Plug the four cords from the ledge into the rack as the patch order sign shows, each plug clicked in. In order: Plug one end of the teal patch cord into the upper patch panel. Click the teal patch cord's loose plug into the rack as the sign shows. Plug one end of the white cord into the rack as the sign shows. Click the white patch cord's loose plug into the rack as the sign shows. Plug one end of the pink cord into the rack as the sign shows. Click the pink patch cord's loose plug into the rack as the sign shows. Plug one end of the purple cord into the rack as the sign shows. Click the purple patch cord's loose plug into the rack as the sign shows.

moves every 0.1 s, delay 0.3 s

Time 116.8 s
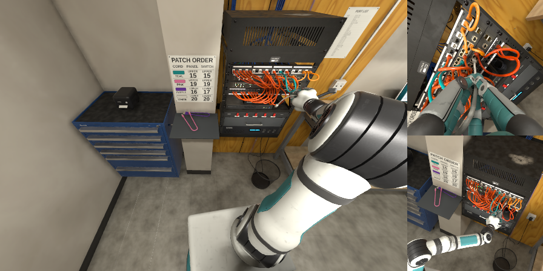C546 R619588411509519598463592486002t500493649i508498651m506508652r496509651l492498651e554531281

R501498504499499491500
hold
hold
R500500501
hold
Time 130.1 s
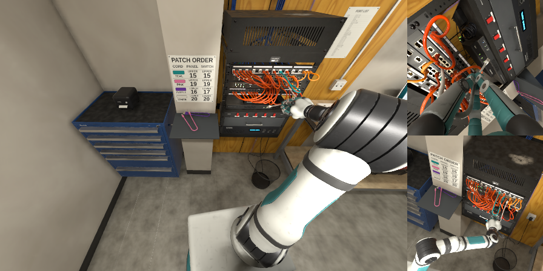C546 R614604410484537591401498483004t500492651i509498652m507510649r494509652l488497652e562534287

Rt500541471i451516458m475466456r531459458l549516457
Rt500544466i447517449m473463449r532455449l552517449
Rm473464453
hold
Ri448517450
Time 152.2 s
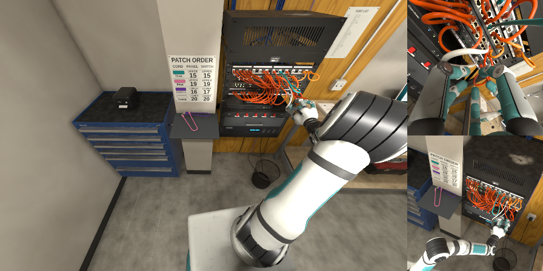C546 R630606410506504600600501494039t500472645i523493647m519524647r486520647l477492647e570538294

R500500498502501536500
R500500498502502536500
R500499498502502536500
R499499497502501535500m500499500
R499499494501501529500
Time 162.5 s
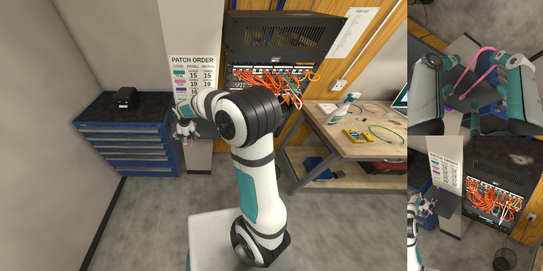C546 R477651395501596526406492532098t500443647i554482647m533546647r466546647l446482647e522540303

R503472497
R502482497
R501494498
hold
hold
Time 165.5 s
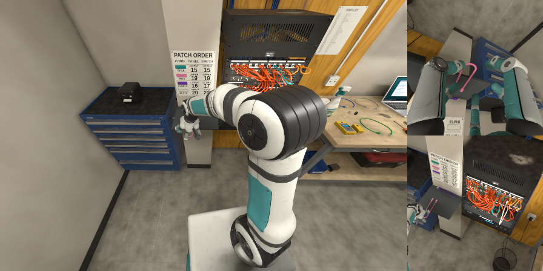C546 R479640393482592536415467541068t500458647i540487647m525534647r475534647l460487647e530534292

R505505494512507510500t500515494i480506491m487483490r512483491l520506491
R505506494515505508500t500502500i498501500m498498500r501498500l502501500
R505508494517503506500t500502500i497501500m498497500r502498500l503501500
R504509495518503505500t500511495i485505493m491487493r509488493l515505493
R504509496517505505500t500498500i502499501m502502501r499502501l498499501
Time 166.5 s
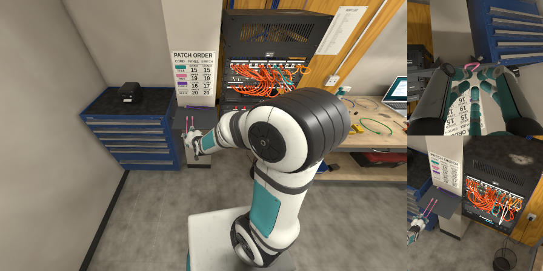C546 R482647390471553580443423530021t500479643i517495642m510514642r489515642l483495642e532532286

R503515500516509499500
R503511500513507498500m501501500l499500500
R503507500510504499500
hold
R501500499502501500500
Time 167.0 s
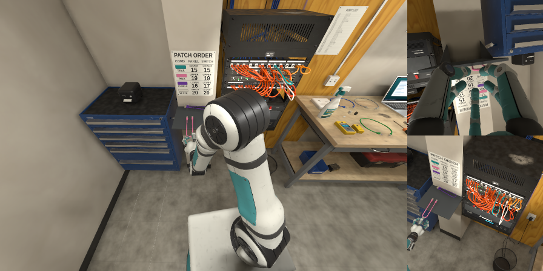C546 R484655390485527595449416516038t500473646i526491647m516522647r484522647l474491647e517541302

hold
hold
R501499507
R500500515
R500501521
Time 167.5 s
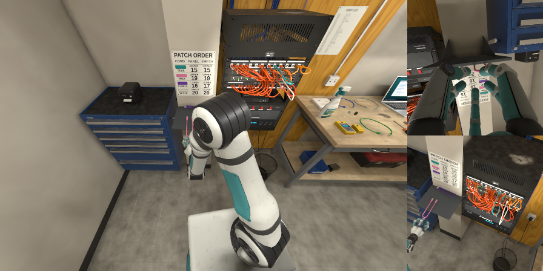C546 R485656390488520597448415511039t500473646i526491647m516523647r484522647l474491647e511545307

R500502524
R499501525
R499501524
R500501522
R500500521
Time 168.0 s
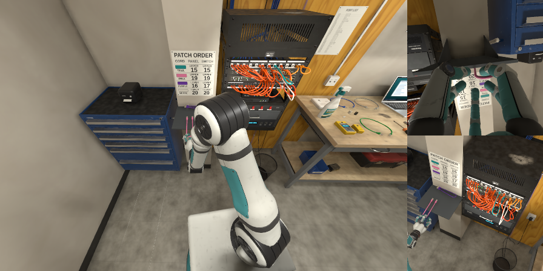C546 R484657400488520597448415511039t500473646i526491647m516523647r484522647l474491647e511548311

R500500517
R500500513
R500500509
R500499507
R501499503
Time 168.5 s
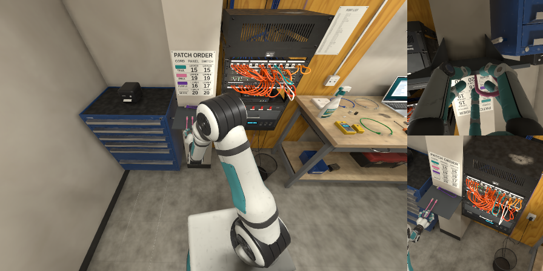C546 R483658412489520597448415512039t500473646i526491647m516523647r484522647l474491647e512551316

hold
R501499499
hold
Rt500501500i498501500m499498500r501498500l502501500
Rt500504500i495502500m497496500r503496500l505502500
Rm497496500r503496500
Rt500504500i495502500m497496500r503495500l505502500
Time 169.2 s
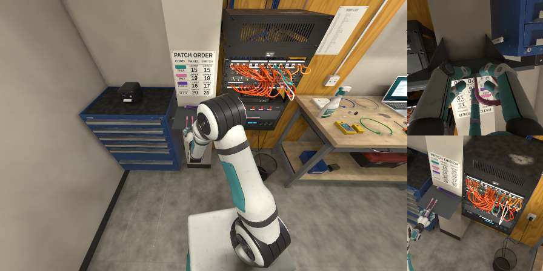C546 R483658414488520597448415511039t500473646i526491647m516523647r484522647l474491647e512552318

Rt500504500i495501500m497495500r503495500l506502500
Rt500504500i495501500m497496500r503495500l506502500
Rt500504501i495502500m497495500r504495500l506502500
Rt500504500i495502499m496495499r504495499l506502499
Rt500505500i495502500m496495500r504495500l506502500
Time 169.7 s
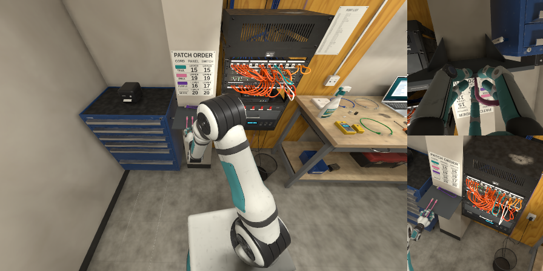C546 R483658414488520597448415512027t500478646i520494647m513518647r488517647l480494647e512552318

Rt500506500i495501500m496495500r503495500l506502500
Rt500505500i495501500m497496500r503496500l505501500
Rt500505500i495502500m496495500r504495500l507502500
Rt500506499i494502499m496494500r505493501l508503501
Rt500506499i493502500m495493501r505493500l509503500
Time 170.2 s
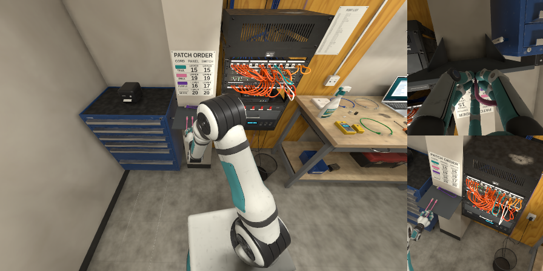C546 R483658414488520597448415511011t500485647i513496647m508511647r493510647l488496647e512552318

Rt500507499i492503501m494491499r506491498l509503498
Rt500508498i490503499r503496497l509503496
Rt500509498i490504497m497496497
Rt500511498i494502497
Ri492502497m495493497r505492497l508502497
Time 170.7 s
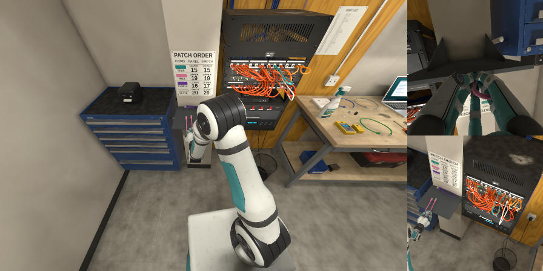C546 R483658414488520597448415511005t500488649i511496651m506508651r494508651l491497651e512552318

Rt500518489i472507484m483475484r516475485l527508484
Rt500529476i455513465m472460465r527460466l544512465
Rt500538466i446517448m466453447r532453448l553515448
Rl552516449
Rt500538468
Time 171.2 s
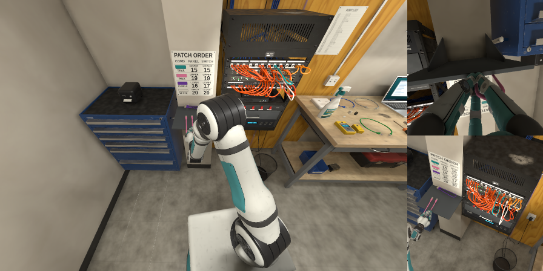C546 R483658414488520597448415511003t500492651i509498652m506509652r495509652l492499651e512552318

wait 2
R502499500
R502495499
R501490499
R501485497t500534474i452516458m469459458r528459459l547514459
R502476496t500528480i459514469m473466469r523465470l540512470
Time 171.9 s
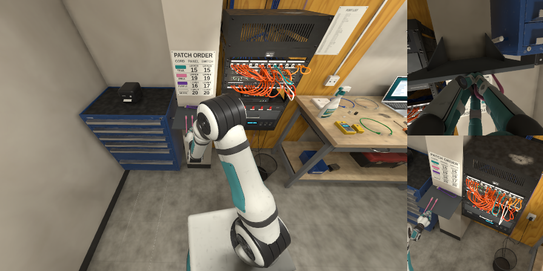C546 R483657414488520597448415511002t500491649i509497651m506507651r496507651l493498651e512552318

R504467495t500522486i468511479m479473479r518472480l531509480
R505460494
R505457493
R506455493499500501500
R509458492498502503500
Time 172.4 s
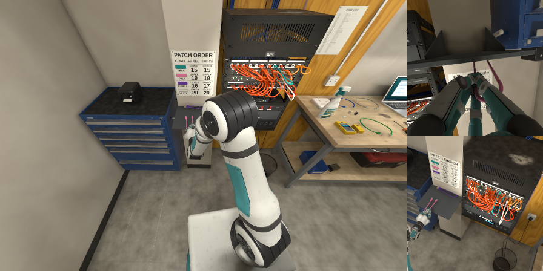C547 R484647413488520597448415511002t500491649i509496652m507507651r497508651l493498651e517545310

R520468491494507510500
R531480490490511517500
R541488489487515524500
R546493488486518529500t500526483i463513474m475469474r520469475l536511475
R548493487487519531500t500529480i458514469m473466469r523465470l540512470
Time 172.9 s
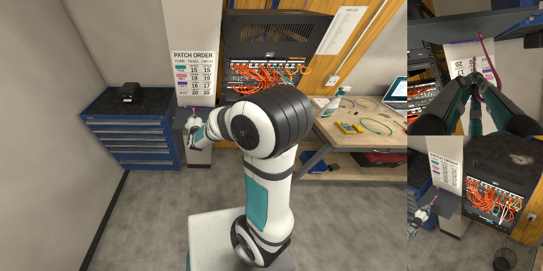C546 R489626409491524597455412518002t500491650i509496652m507507651r497507651l492498651e528534291

R548493488489519531500t500532476i454516463m470462463r525462464l544514464
R547492488491520531500t500535473i451517457m468460457r528459459l548515458
R548491488492519531500t500537470i448518451m466457451r530456453l551516452
R552490488493516527500t500539468i447519448m465456448r530455450l552516449
R553489488494512522500t500537471i449518453m467458453r529457455l550516454
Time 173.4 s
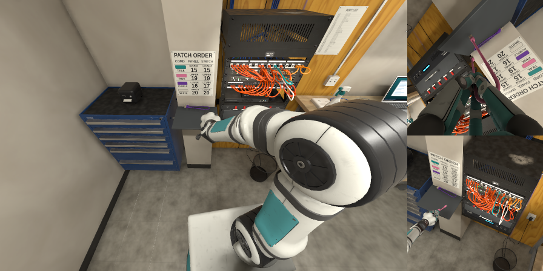C546 R513622403502545589514411544001t500491650i509496651m507506651r497507650l493498651e540530273

R543490490496507515500t500532477i455516463m470463463r525462465l544514464
R531493493498504508500t500531478i456516465m471464465r524463467l543513466
R525495495498503505500t500528481i460515470m473467470r522466472l539512471
R525495495498502505500t500523486i468512479m478474479r517473481l531509480
R528494494498503507500
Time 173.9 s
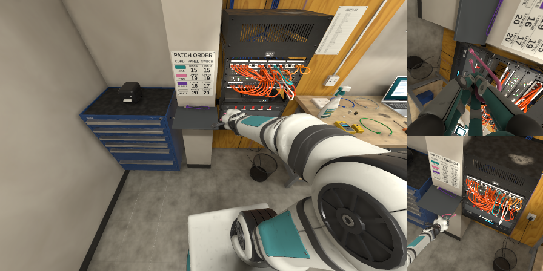C546 R538617397501556583562435544001t500491649i509496651m507506651r498507650l493498651e543530257

R540489491498506512500
R554484488499509518500
R560482486501513524500
R560481486502516528500
R559480487504517529500t500526483i463514474m475470474r520469476l536511475
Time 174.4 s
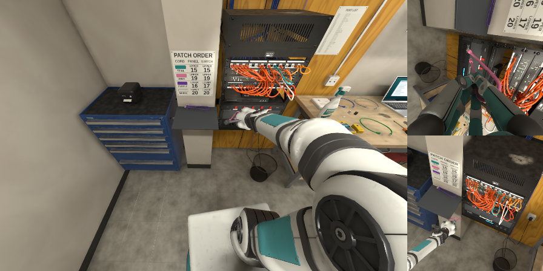C546 R554613393497559581573446542001t500491650i509496652m507506651r498507650l493498651e540531253

R559480487506516528500t500529480i458515469m472466469r522465471l540512470
R559479487508514527500t500532477i455516463m470463463r525462465l544513464
R558478487509512526500t500535473i451517457m468460457r527459459l547514458
R558477487511511525500t500537470i448518451m466457451r529456453l551515452
R557477488512509524500t500538468i447519448m465456448r530455450l552516449
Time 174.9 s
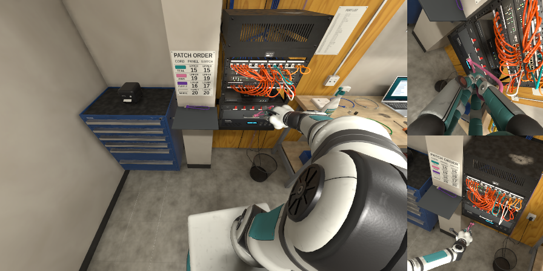C546 R586602385491551586598490516001t500491650i509496651m507506651r498507650l493498651e535530257

R557476488513507522500
R556476489514505520500
R549478493514503518500
R540482500513502515500
R523489513509501510500
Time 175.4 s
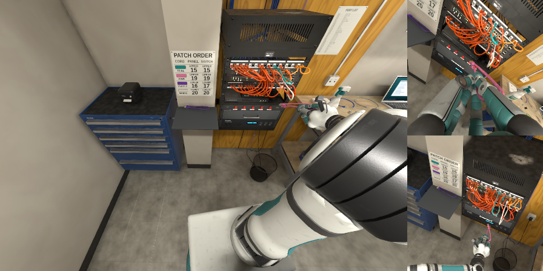C546 R617589379489528595594535501001t500491649i508495651m508505651r499507650l494499650e546529269

R507495525505501507500
R497498532502501506500l551515450
R495500531501501505500
R496500525501500503500
R498500517501500502500t500536471i449518453m466459453r527457455l549514454
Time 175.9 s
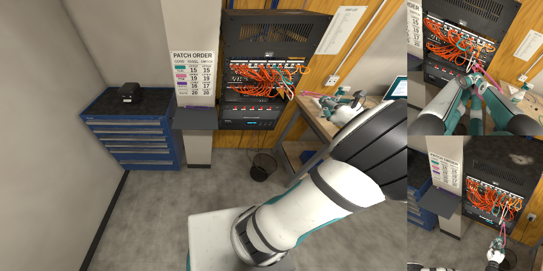C546 R634581382488506599582557507001t500491649i508495651m508505651r499507650l494499650e561532277

R499499508t500531477i456516464m470464464r523462466l542512465
Rt500525483i464514474m474471474r518469476l535510475
Rt500522486i468512479m477475479r515473481l530508480
hold
hold
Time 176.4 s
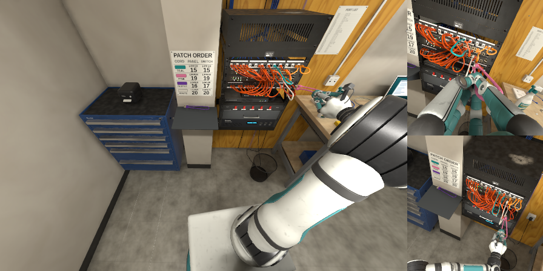C546 R633581394488504599579561507001t500491649i508495651m508505651r499507650l493499650e564533282

hold
R498499499
hold
hold
R499500500
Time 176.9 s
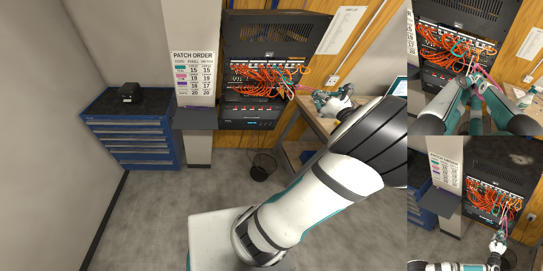C546 R633581394488504599579561507002t500491649i509495652m508505651r499508650l493499650e564533282

hold
hold
hold
R501497499501500507500
R502495499501500513500
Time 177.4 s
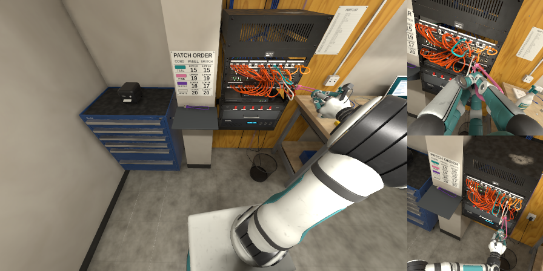C546 R632581394488504599579561507002t500491649i509495652m508505651r499508650l493499650e564533282

R503494499501500517500
R503494499502499519500
R503493499502499520500
R503493500501500519500
R502493500501500517500
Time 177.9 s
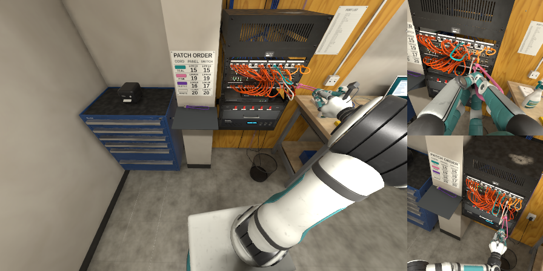C546 R633579394487501599568573508002t500491649i509495652m508505651r499508650l493499650e565534282

R502495499502500514500
R501497499501500508500
R500499499500500503500
hold
hold
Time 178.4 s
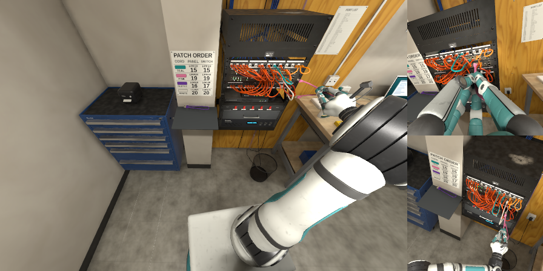C546 R635576394487494599540591511002t500491649i509495652m508505651r499508650l493499650e566534283

hold
hold
hold
hold
hold
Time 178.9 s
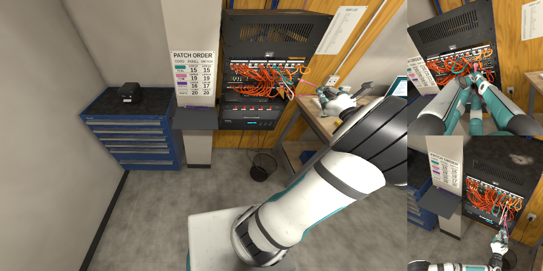C546 R635576394488494599537592511002t500491649i509495652m508505651r499508650l493499650e566534283

hold
hold
hold
hold
hold
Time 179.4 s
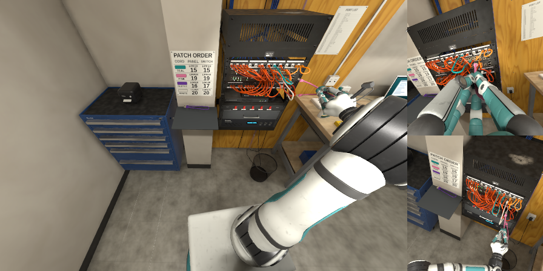C546 R635576394488494599537592511002t500491649i509495652m508505651r499508650l493499650e566534283

hold
hold
hold
hold
hold
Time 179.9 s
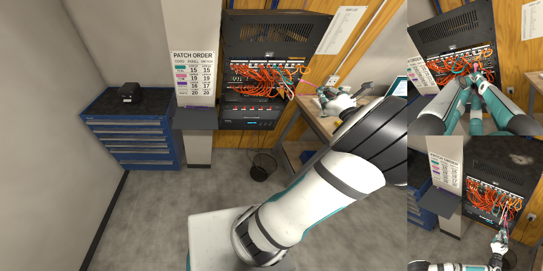C546 R635576394488494599537592511002t500491649i509495652m508505651r499508650l493499650e566534283

hold
R498502503502500497500
R497505507504501494500
R496507509505501492500
R496508510505501491500
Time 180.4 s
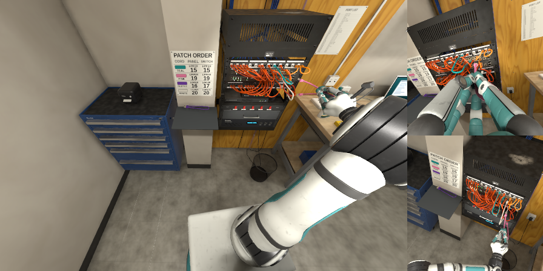C546 R635576394488493599538592511002t500491649i509495652m508505651r499508650l493499650e566534283

R496508510506501490500
R496508510506500490500
R497508511505500491500
R497508511505501491500
R497507510505501492500
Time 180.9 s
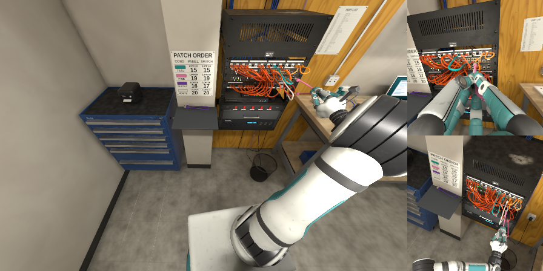C546 R633580400487486598552583519002t500491649i509495652m508505651r499508650l493499650e570536287

R496507511503500494500
R496506511502500496500
R497506511501500497500
R497505510500500497500
R497504508500500497500
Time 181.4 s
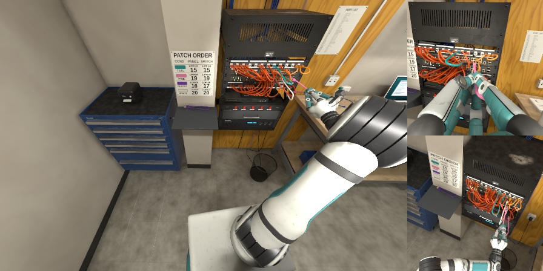C546 R632585406486481597564573524002t500491649i509495652m508505651r499508650l493499650e574540292

R497502504
hold
hold
hold
hold
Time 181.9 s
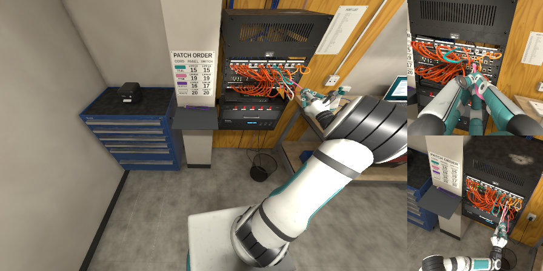C546 R631587411485481597567570525002t500491649i509495652m508505651r499508650l493499650e576541296

hold
R499499504501501500500
R498499508
R498499512500502501500
R498498513500502501500
R497498512501502500500
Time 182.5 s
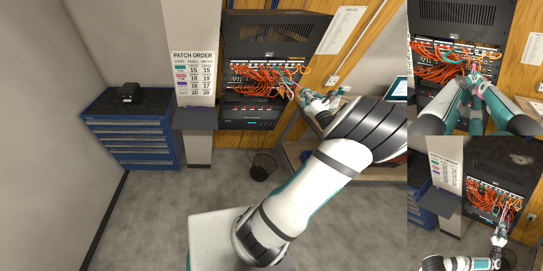C546 R631587412486480597567570524002t500491649i509495652m508505651r499508650l493499650e576542296

R497499512
R498498513
R498498513500501500500
R498498511
R497498509
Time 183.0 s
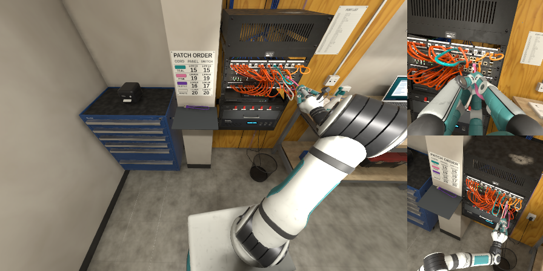C546 R630587419488479597567571523002t500491649i509495652m508505651r499508650l493499650e576543299

R498498505
hold
hold
hold
hold
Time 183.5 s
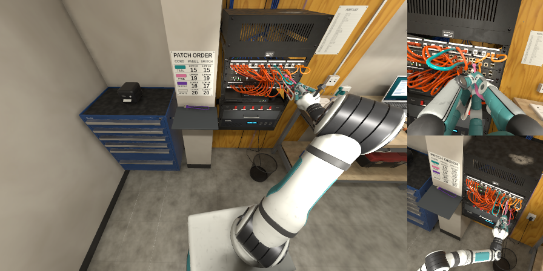C546 R629587425489480597567571522002t500491649i509495652m508505651r499508650l493499650e576544302

hold
R500498498
hold
hold
hold
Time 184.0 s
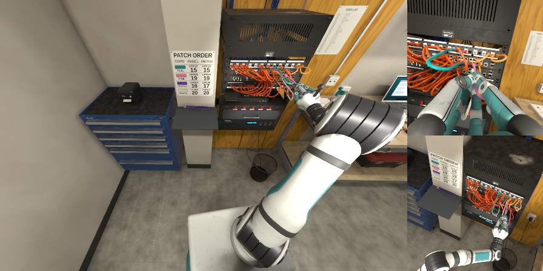C546 R629587425489480597567571522002t500491649i509495652m508505651r499508650l493499650e576544302

hold
R499499501
R498498502
R497498503
R497498503
R498498502
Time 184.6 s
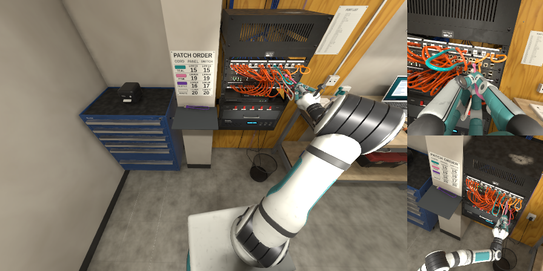C546 R629586425489480597567571522002t500491649i509495652m508505651r499508650l493499650e576544302

hold
hold
hold
hold
R500499499
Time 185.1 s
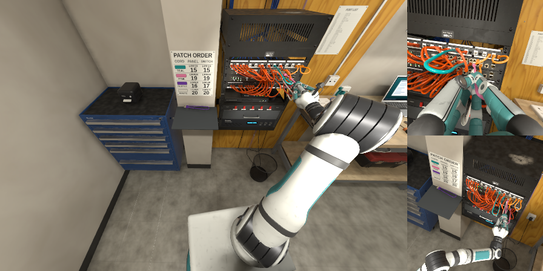C546 R628586427489480597567571522002t500491649i509495652m508505651r499508650l493499650e576545303

R499499500
R499498501
R499498501
hold
hold
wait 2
